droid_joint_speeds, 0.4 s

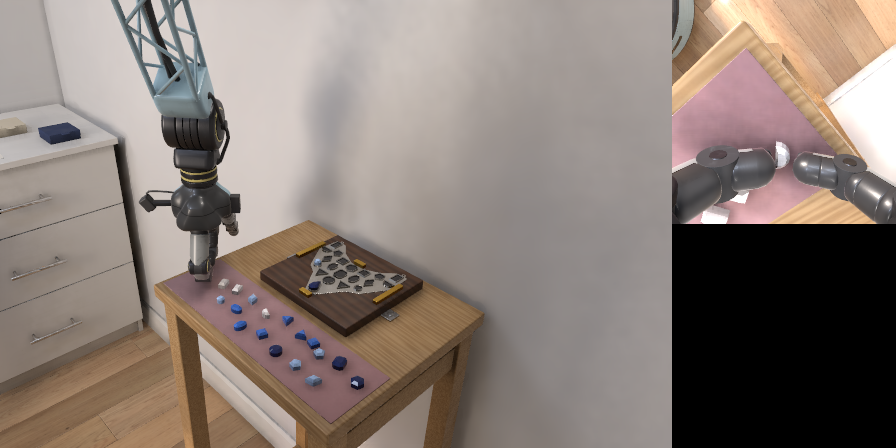R joints -18 50 8 100 -13 31 -6, 681 276 893, 0 0 -100, 77 64 0, 11, tips 0 -18 158, 30 124 158, 0 16 160, -30 125 157. Torso joints 614. Camera 155 -405 1449, 70 53 -48, 61 -79 3

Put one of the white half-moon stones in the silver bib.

[0.00, 0.01, 0.00, -0.01, 0.00, 0.00, 0.00, 0.96, 0.000, 0.004, 0.000, 0.000, -0.003, 0.002, 0.000, -0.003, 0.000, 0.000, -0.002, 0.005, 0.000]
